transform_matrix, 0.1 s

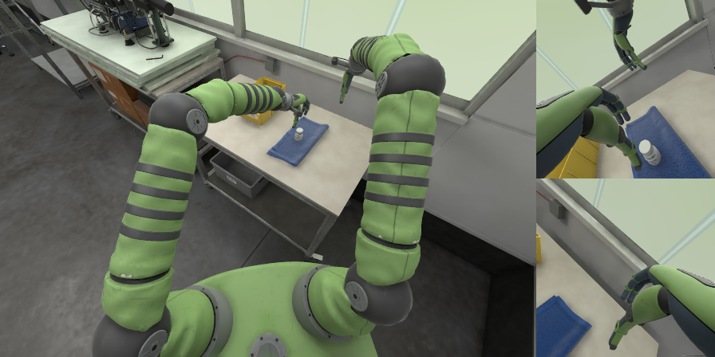R 805 -459 985, 0 0 -100, 88 -48 0, 64, tips 15 1 145, 23 80 143, 6 80 144. L 745 -251 929, 21 -21 -96, -67 68 -30, 64, tips 15 -2 145, 23 -80 144, 6 -80 144. Camera 46 -12 1520, 56 -8 -82, -14 -99 0
right matrix: 0.481 0.877 -0.004 0.805 0.877 -0.481 -0.001 -0.459 -0.003 -0.003 -1.000 0.985; gripper: 0.064; thumb: 0.015 0.001 0.145; index: 0.023 0.080 0.143; middle: 0.006 0.080 0.144
left matrix: -0.716 -0.667 0.206 0.745 -0.698 0.684 -0.212 -0.251 0.000 -0.295 -0.955 0.929; gripper: 0.064; thumb: 0.015 -0.002 0.145; index: 0.023 -0.080 0.144; middle: 0.006 -0.080 0.144

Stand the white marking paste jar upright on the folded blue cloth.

right matrix: 0.481 0.877 -0.004 0.805 0.877 -0.481 -0.002 -0.459 -0.003 -0.002 -1.000 0.985; thumb: 0.015 0.002 0.144; middle: 0.006 0.080 0.143
left matrix: -0.717 -0.667 0.203 0.712 -0.697 0.685 -0.210 -0.219 0.001 -0.292 -0.956 0.970; thumb: 0.015 -0.001 0.145; index: 0.023 -0.081 0.143; middle: 0.006 -0.081 0.144
